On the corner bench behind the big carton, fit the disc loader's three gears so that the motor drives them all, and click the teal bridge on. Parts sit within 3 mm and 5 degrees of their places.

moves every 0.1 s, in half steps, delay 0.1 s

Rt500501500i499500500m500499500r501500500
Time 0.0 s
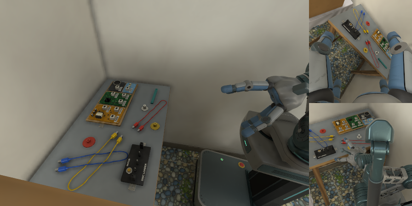C542 R566577334424564510512498599160t500407658i593500658m500593658r407500658e655556367

R496494502504500501500t500512500i488500500m500488500r512500500
R486488503511500503500e505482483
R473478505521498501500t500511499i489500499m500489499r511500499e513468466
R462470505530496504500t500511499i490500499m500490499r510500499e520456447
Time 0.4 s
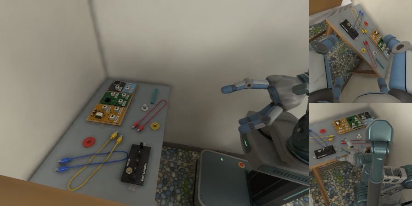C542 R563575334423562515511490599143t500419658i581500658m500581658r419500658e656552363

R452466507535496503500t500512500i489500500m500489500r511500500e520450436
R446470507537496502500t500512500i488500500m500488500r512500500e506448433
R438478510538494498500t500513500i488500500m500488500r512500500
R431484514538494495500t500512500i488500500m500488500r512500500
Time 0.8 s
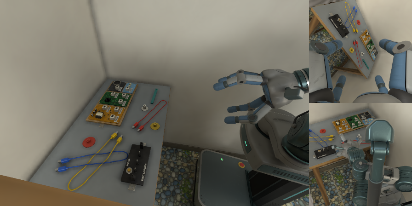C542 R552568336422556529508464593114t500435657i568500658m500568658r432500658e656540350

R424494519538492492500t500512500i488500500m500488500r512500500
R417506523535492489500t500512500i488500500m500488500r512500500
R410522533532492487500t500512500i488500500m500488500r512500500
R408536542529492484500t500512500i488500500m500488500r512500500
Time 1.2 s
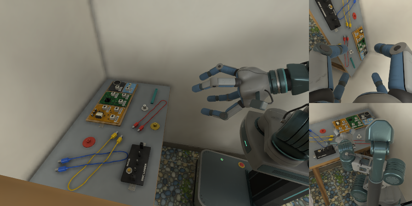C542 R535570342426554539500441580085t500450657i554500658m500554658r446500658e643531341

R412548551524490481500t500512500i488500500m500488500r512500500
R419554558518490481500t500512500i488500500m500488500r512500500
R429562565512492484500t500512500i487500500m500488500r512500500
R438566568507492484500t500512500i487500500m500487500r513500500
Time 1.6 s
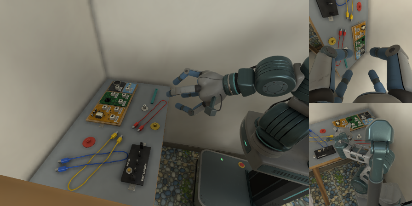C542 R519579352430557543488431571059t500463658i542500658m500542658r458500658e630527338

R446570570504494484500t500505500i487500500m500487500r513500500
R454572575501494487500t500505500i494500500m500494500r506500500
R462576577498494490500i494500500m500494500r506500500
R471576580494496492500t500505499i494500498m500494498r506500498
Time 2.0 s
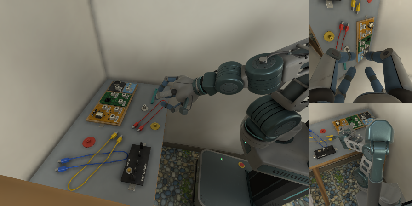C542 R507597369436564542477431569037t500473658i529500658m500529658r471500658e611523341

R479576582493498493500t500511495i483500493m500483493r517500493
R486576584491498495500t500499500i499500500m500499500r501500500
R492576584489500497500i504500502
R498574584489502500500
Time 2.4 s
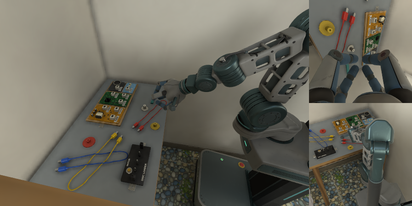C542 R503613387438569538473437573028t500476657i523500656m500523656r477500656e597522350

R502562571490502502500t500498501
R504546554493502502500
R504526531496500502500
R502510513
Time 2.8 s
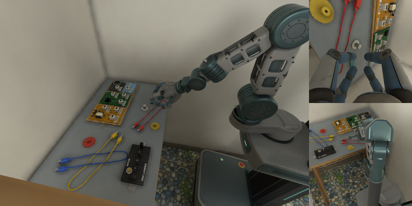C542 R504624399438571535475440576033t500474658i526500658m500526657r474500657e588523360

hold
R501500499
hold
R497502500498500496500
R490502502494500492500
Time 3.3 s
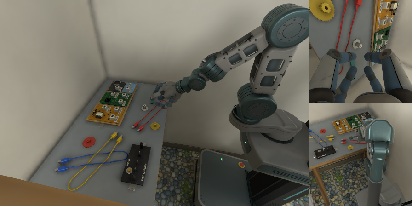C542 R504624399438571534475441576033t500474658i526500658m500526657r474500657e588523360

R485506505490500485500
R479508508487500476500
R473510508485500472500
R472512506484500471500
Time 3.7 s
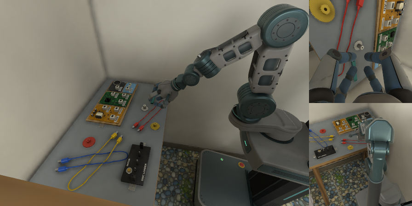C542 R500626400449581529467451581033t500474658i526500658m500526657r474500657e582524364

R473512508482500469500
R472512509482500469500
R472514509482500469500
R470514508482500469500
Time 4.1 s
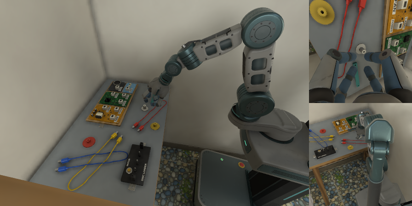C542 R495629401468593518458470586033t500474658i526500658m500526657r474500657e571529370

R470512508482500469500
R472512509482500469500
R476516508484500473500
R479518508487500479500
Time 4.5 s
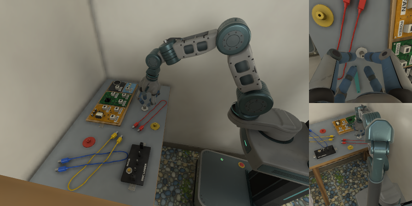C542 R489632402491599505454491588033t500474658i526500658m500526657r474500657e557540378

R485524505491500486500
R493530502496500493500
R497534500
R499532499
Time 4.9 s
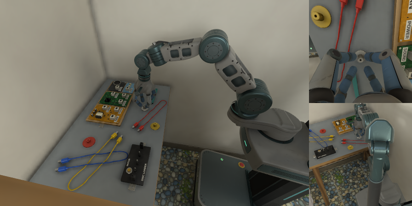C542 R487637403500600500454500589033t500474658i526500658m500526657r474500657e551547381

R499524501
R500510500
hold
hold
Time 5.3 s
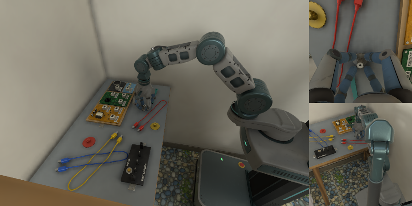C542 R487641403500600500454500589033t500474658i526500658m500526657r474500657e550548381

Rt500501500i498500500m500499500r501500500
R500500500t500505500i495500500m500495500r505500500
Ri495500500
Rt500505500i495500500m500495500r505500500
Rt500505500i495500500m500495500r505500500
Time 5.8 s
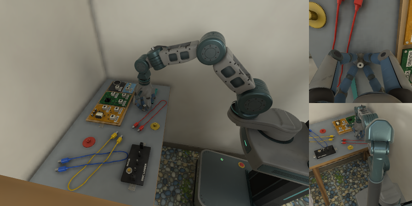C542 R487641403500600500453500589025t500478658i522500658m500522657r478500657e550548381

Rt500505500i495500500m500495500r505500500
Rt500505500i495500500m500495500r505500500
Rt500505500i494500500m500495500r505500500
Rt500505500i494500500m500495500r505500500
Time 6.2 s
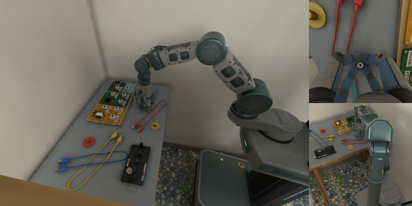C542 R487641403500600500453500589013t500484658i516500658m500516658r484500657e550548381

Rt500501499i498500499m500499499r501500499
Rt500506497i491500495m500491495r509500495
Rt500510494i484500491m500484491r516500491
Rt500513493i480500488m500480489r520500489
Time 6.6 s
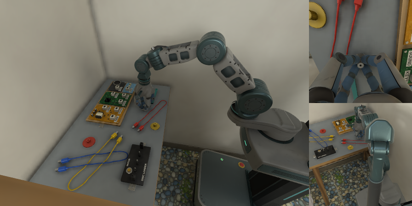C542 R487641403500600500453500589010t500486658i515500658m500515657r485500657e550548381

Rr519500489
hold
hold
R500480500
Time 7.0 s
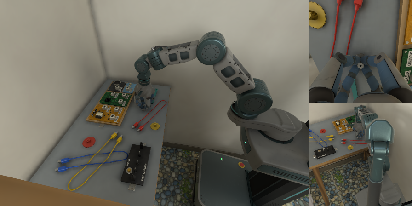C542 R487641403500600500453500589009t500486657i514500657m500514657r486500657e550548381

R501458499
R500438492
R498430479500498500500
R498434451
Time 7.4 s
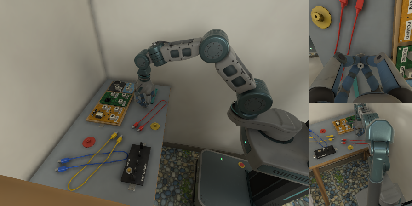C542 R487632402499600500453500588009t500486657i514500657m500514657r486500657e553544379

R498446424501496499500
R495464404501496499500
R495478395499496499500
R496486391499494499500
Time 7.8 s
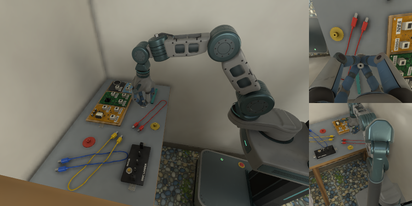C542 R486622385500600500451499587009t500486657i514500657m500514657r486500657e555539368

R498492390500494500500
R496496388500496500500
R495500390500496500500
R493502391500494500500
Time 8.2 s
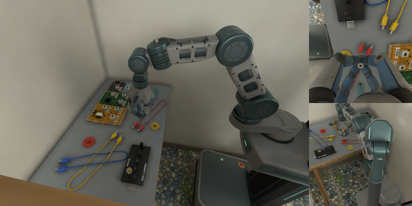C542 R486620361500600500448500585009t500486657i514500657m500514657r486500657e556538356

R495504390499494499500
R496504388499494499500
R495502390
R496502388499496501500
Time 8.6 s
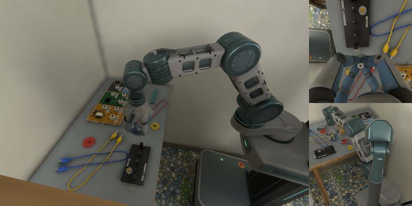C542 R484621338501600500444500583009t500486657i514500657m500514657r486500657e554540344

R495504393499494501500
R497506405
R497510419500496500500
R499518449
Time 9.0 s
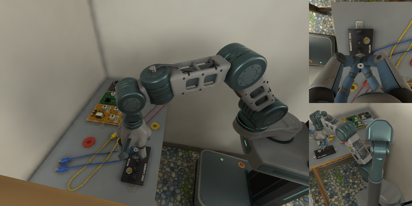C542 R484622316500600500442500581009t500486657i514500657m500514657r486500657e552544333

R499524475
R498516493
hold
hold
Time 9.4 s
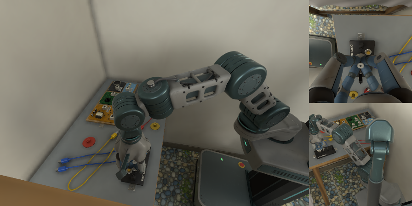C542 R483626311500600500441500581009t500486657i514500657m500514657r486500657e551546331

hold
R499510501
R497520500
R499520499
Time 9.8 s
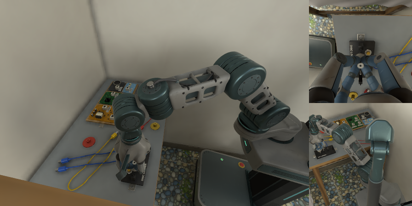C542 R483628311500600500441500581009t500486657i514500657m500514657r486500657e550547331

R499516499
R500512500
R500512500
hold
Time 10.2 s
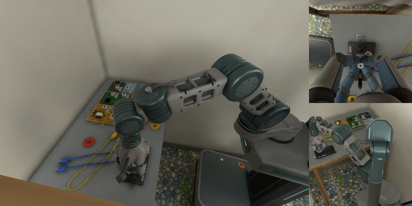C542 R483631311500600500441500581009t500486657i514500657m500514657r486500657e550547331

hold
hold
R500508500
R500518500
R500522500
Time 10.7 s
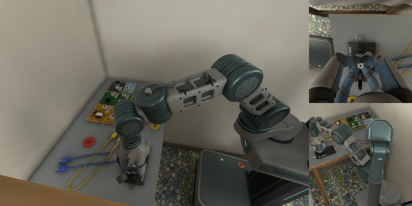C542 R483632311500600500441500581009t500486657i514500657m500514657r486500657e549548331

R500522500
R500520500
R500520500t500508495i486500492m500486492r514500492
Rt500503499i495500498m500495498r505500498
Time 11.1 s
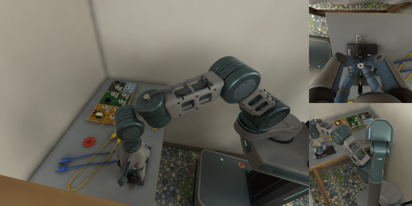C542 R483637311500600500441500581009t500486657i514500657m500514657r486500657e548549330

Rt500499500i501500500m500501500r499500500
Rt500497500i503500500m500503500r497500500
Rt500495500i505500500m500505500r495500500
Rt500488500i512500500m500512500r488500500
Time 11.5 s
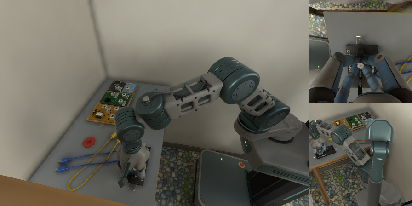C542 R483638310500600500441500581014t500484657i516500658m500517657r483500657e548549330

Rt500490500i510500500m500510500r490500500
Rt500494500i506500500m500506500r494500500
Rt500499500
hold
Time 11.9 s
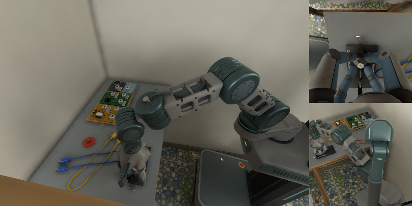C542 R483638310500600500441500581034t500474657i526500658m500526657r474500657e548549330

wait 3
Re504500484
Re508502474
Re508504474
Re508506477
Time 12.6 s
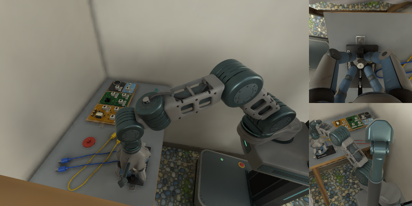C542 R483638310500600500441500581033t500474657i526500658m500526657r474500657e549550327

R500500503e508510477
Re508514477
Re509516479
Re508520480
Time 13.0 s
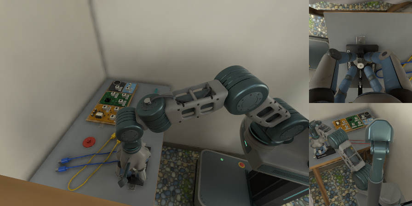C542 R483638311500600499441501581033t500474657i526500658m500526657r474500657e551552322

R500498500e508520483
R500480500e510508490
R501460501501500501500
R506436511502502504500
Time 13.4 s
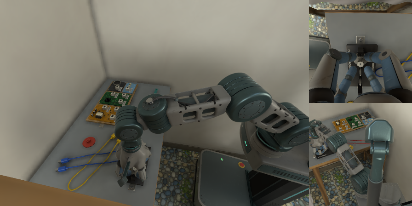C542 R483633311500600500441500581033t500474657i526500658m500526657r474500657e553554320

R515426522502506510500
R529442545503512520500
R542468560503516528500
R550484570505518532500
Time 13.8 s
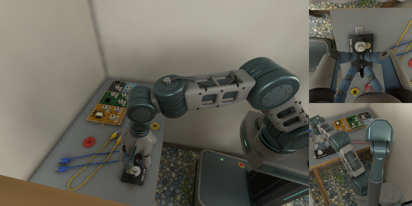C542 R488622319486599502448491585033t500474657i526500658m500526657r474500657e567541321

R550488572505518532500
R550492575505518532500
R553498578505518532500
R556506581505518532500
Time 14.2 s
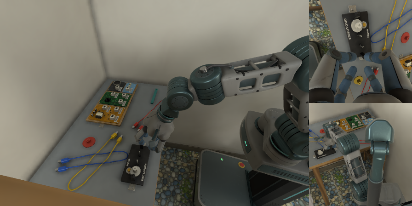C542 R498620335463593508464478591033t500474657i526500658m500526657r474500657e587530323

R557512585506518531500
R559518589505518530500
R560522591505518530500
R557526585503516528500e533498518
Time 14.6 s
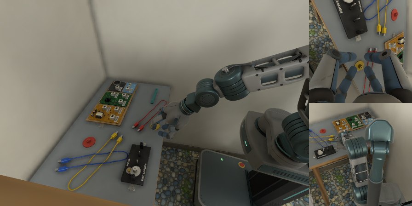C542 R510623354444581517482468593033t500474657i526500658m500526657r474500657e600526325

R553526578503514525500e523502522
R541522564502512521500e513506524
R529516547502508516500e503502523
R516510524502504507500
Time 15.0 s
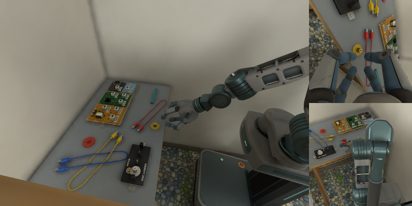C542 R519628368434571523495465594033t500474657i526500658m500526657r474500657e603527330

R504504510
R500500500
hold
hold
R494500500498500493500
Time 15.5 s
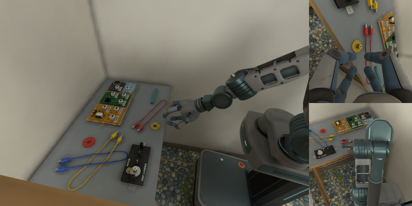C542 R519628369434571524496465594033t500474657i526500658m500526657r474500657e603527331

R489502500495500487500
R480504503494500480500
R475506503490500473500
R472506503488500469500
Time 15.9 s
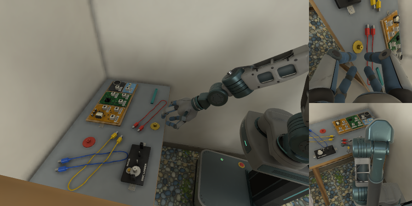C542 R517629369442578521492469595033t500474657i526500658m500526657r474500657e599527331

R472506503488500466500
R470506502488500466500
R470506502488500466500
R472508503488500466500
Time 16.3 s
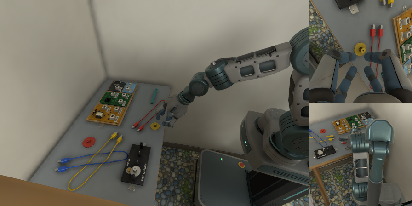C542 R511631370463592514486480597033t500474657i526500658m500526657r474500657e587530336

R470508502488500466500
R470508502487500468500
R472508503488500469500
R477512503490500473500
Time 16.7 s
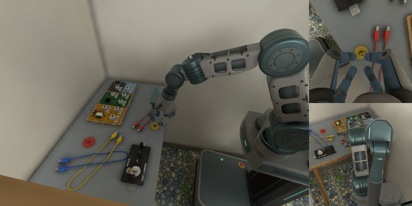C542 R505632370486599505483493598033t500474657i526500658m500526657r474500657e572536342

R482516502492500479500
R489526500495500487500
R494532500497500494500
R497534500
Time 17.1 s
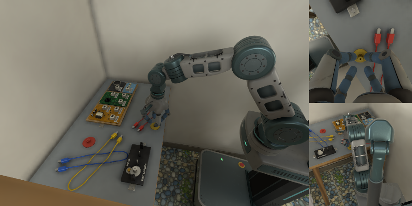C542 R502637370500600500483500598033t500474657i526500658m500526657r474500657e563542347

R500530500
R501518501
R501506501
hold
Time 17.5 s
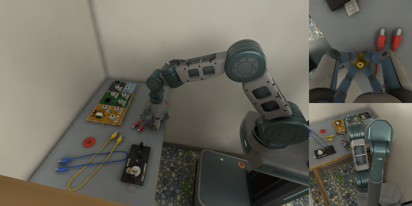C542 R502642370500600500483500598033t500474657i526500658m500526657r474500657e562543347

hold
Rt500504500i495500500m500495500r505500500
hold
Rt500504500i494500500m500495500r505500500
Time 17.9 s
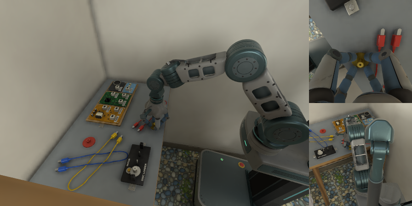C542 R502642370500600500483500598027t500477657i523500658m500523657r477500657e562543347

Rt500504500i494500500m500495500r505500500
Rt500504500i494500500m500495500r505500500
Rt500505500i494500500m500495500r505500500
Rt500505500i494500500m500495500r505500500
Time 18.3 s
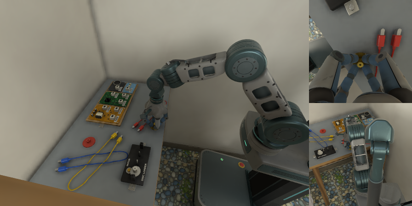C542 R502642370500600500483500598017t500481657i516500658m500518658r483500657e562543347

Rt500505500i494500500m500495500r505500500
Rt500505500i499500499m500495500r500500499
Rt500502499i494500497m500496498r505500498
Rt500506496i487500492m500488493r513500493
Rt500511493i480500488m500482488r520500489
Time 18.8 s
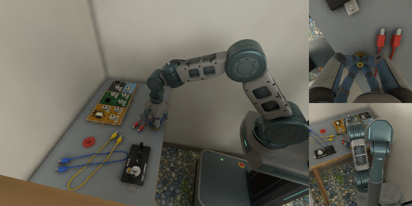C542 R502642370500600500483500598011t500485658i514500658m500515658r484500658e562543347

Rt500512493i479500488m500481488r520500488
Rm500482489r520500489
Ri480500489
hold
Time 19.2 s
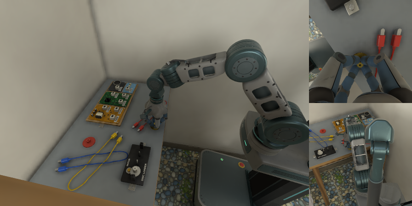C542 R502642370500600500483500598009t500486656i513500657m500514657r485500657e562543347

hold
R500478500
R499456499
R497436492500498500500
R494430478500494500500
